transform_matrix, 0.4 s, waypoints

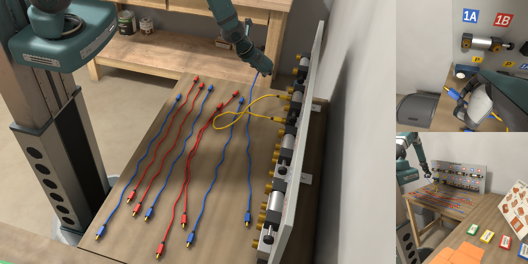R 597 335 128, -8 54 -84, 93 -26 -25, 0, tips 18 35 106, 19 52 109, 7 45 62. Base. Camera 694 -741 874, -21 67 -71, 95 30 0
matrix: 0.351 0.933 -0.078 0.597 0.804 -0.258 0.536 0.335 0.480 -0.251 -0.841 0.128; gripper: 0.000; thumb: 0.018 0.035 0.106; index: 0.019 0.052 0.109; middle: 0.007 0.045 0.062
base: 0.000 0.000 0.000

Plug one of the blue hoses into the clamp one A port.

matrix: 0.736 0.677 -0.029 0.597 0.514 -0.530 0.675 0.340 0.441 -0.511 -0.738 0.161; thumb: 0.020 0.048 0.099; index: 0.022 0.039 0.100
